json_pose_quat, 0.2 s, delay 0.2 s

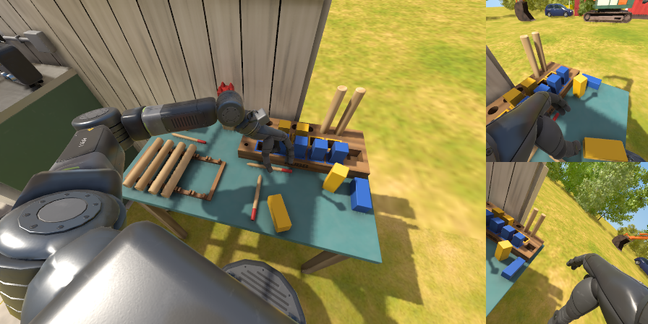R 418 -332 333, 17 5 -98, 95 25 18, 96, tips 15 -12 123, 23 106 124, 6 106 125, -10 40 67, -21 39 60. L 417 121 154, -32 -44 -84, -89 43 11, 58, tips 15 -10 125, 24 -83 126, 7 -84 126, -10 -40 66, -21 -39 59. Base. Head 31 50. Camera 89 38 603, 50 33 -80, 51 -86 -3
{"right": {"position": [0.418, -0.332, 0.333], "rotation": [0.052, 0.609, 0.789, 0.071], "gripper": 0.096, "thumb": [0.015, -0.012, 0.123], "index": [0.023, 0.106, 0.124], "middle": [0.006, 0.106, 0.125], "ring": [-0.010, 0.040, 0.067], "little": [-0.021, 0.039, 0.060]}, "left": {"position": [0.417, 0.121, 0.154], "rotation": [0.265, 0.523, -0.804, 0.101], "gripper": 0.058, "thumb": [0.015, -0.010, 0.125], "index": [0.024, -0.083, 0.126], "middle": [0.007, -0.084, 0.126], "ring": [-0.010, -0.040, 0.066], "little": [-0.021, -0.039, 0.059]}, "base": [0.000, 0.000, 0.000], "head": [0.534, 0.876]}

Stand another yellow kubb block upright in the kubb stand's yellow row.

{"right": {"middle": [0.005, 0.106, 0.125]}, "left": {"position": [0.375, 0.109, 0.121], "rotation": [0.347, 0.401, -0.837, 0.134], "gripper": 0.059, "index": [0.024, -0.084, 0.126]}}
